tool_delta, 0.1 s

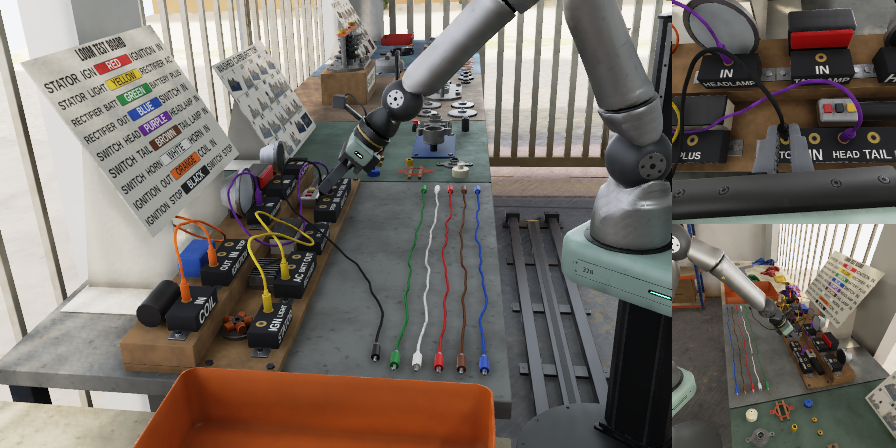R -44 444 1263, -68 73 8, 11 0 99, 10. Base. Camera 527, -2 39 92, 100 5 0

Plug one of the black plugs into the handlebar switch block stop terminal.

R493501506500503501490 B500500500
